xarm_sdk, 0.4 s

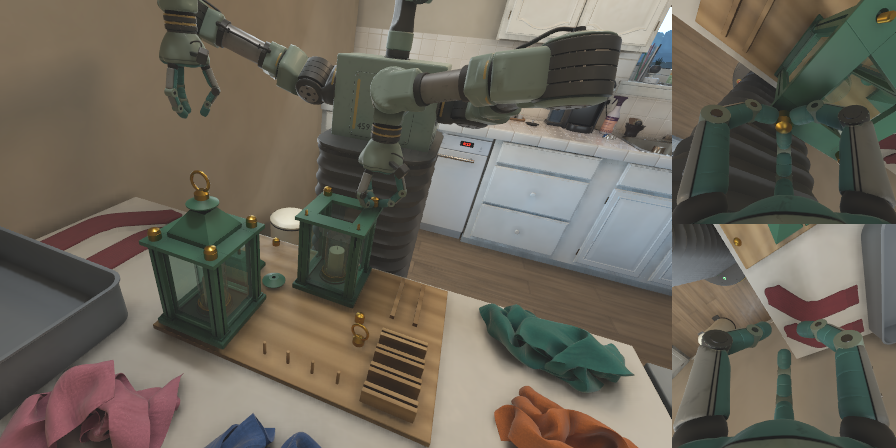R 370 -371 360, 0 0 -100, 55 -83 0, 34, tips 0 -25 146, 22 13 146, -22 13 146. L 308 59 210, 0 0 -100, 93 -37 0, 15, tips 0 16 132, 14 -7 132, -13 -8 132. Base. Camera 963 185 530, -83 -27 -50, -36 93 9
right.set_servo_cartesian([370.1, -371.4, 360.5, -180.0, 0.1, 33.5])
right.set_gripper_position(206)
right.move_thumb(0.0, -24.9, 146.2)
right.move_index(22.3, 12.6, 146.3)
right.move_middle(-21.6, 12.9, 146.3)
left.set_servo_cartesian([308.1, 58.9, 210.0, -180.0, -0.3, 68.3])
left.set_gripper_position(91)
left.move_thumb(0.0, 15.8, 131.9)
left.move_index(14.0, -7.0, 132.4)
left.move_middle(-13.4, -7.7, 132.5)
base.move(0.0, 0.0, 0.0)

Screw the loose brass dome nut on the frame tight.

right.set_servo_cartesian([369.8, -371.6, 360.4, -180.1, 0.1, 33.5])
right.set_gripper_position(207)
right.move_index(22.5, 13.3, 146.3)
right.move_middle(-21.9, 13.0, 146.4)
left.set_servo_cartesian([307.6, 58.8, 211.0, -179.8, -0.1, 10.8])
left.set_gripper_position(4)
left.move_thumb(0.0, 11.0, 129.1)
left.move_index(7.4, -3.4, 128.1)
left.move_middle(-6.2, -4.2, 128.1)
base.move(0.0, 0.1, 0.0)
